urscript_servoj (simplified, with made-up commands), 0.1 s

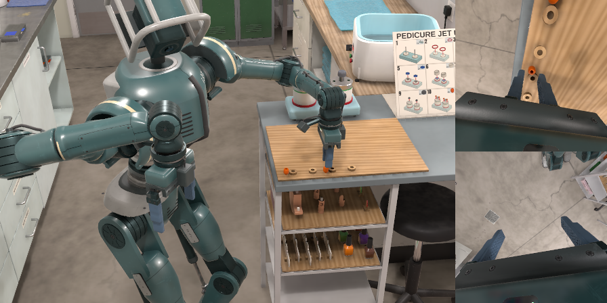R joints 14 112 10 120 -59 100 -148, 299 -376 291, 0 0 -100, 0 100 0, 110. L joints 50 59 -53 114 73 -99 78, 408 279 52, 0 0 -100, -51 86 0, 26. Torso joints 425. Base. Camera 873 -1181 1040, -41 74 -53, 89 46 -4
right: servoj([0.2425, 1.9467, 0.1832, 2.0911, -1.0306, 1.7438, -2.5858])
right: rq_move(0)
left: servoj([0.8764, 1.0213, -0.9189, 1.9873, 1.2728, -1.7344, 1.3664])
left: rq_move(194)
set_torso([0.425])
set_base([0.000, 0.000, 0.0000])

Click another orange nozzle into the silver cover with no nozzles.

right: servoj([0.2435, 1.9461, 0.1826, 2.0912, -1.0310, 1.7443, -2.5857])
left: servoj([0.8470, 1.0182, -0.9334, 1.9760, 1.2429, -1.6996, 1.3578])
set_base([0.000, 0.000, 0.0001])
